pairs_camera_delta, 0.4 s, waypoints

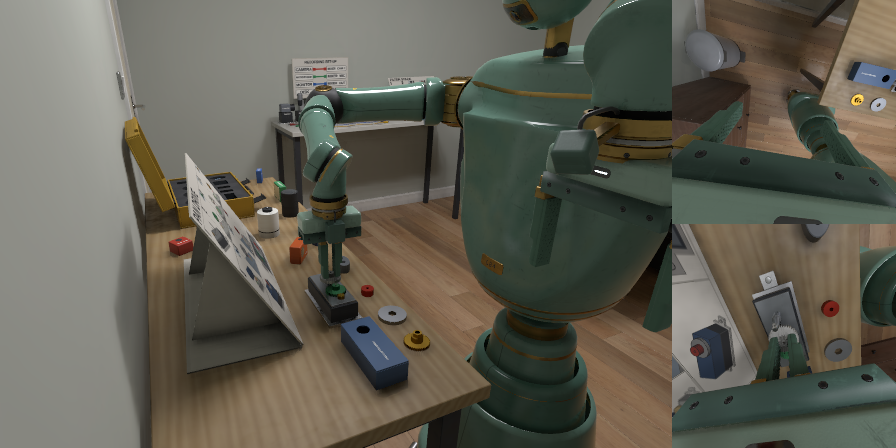R -11 90 824, 2 93 38, 95 -14 29, 12. L 238 52 392, 1 92 38, -38 -35 86, 110. Base. Camera 476, -1 -92 -38

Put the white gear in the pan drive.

R: position x=+0 y=+6 z=+2 grip=-4 | L: position x=+0 y=+0 z=+0 | base forward=+0 left=+1 turn_left=+0.0
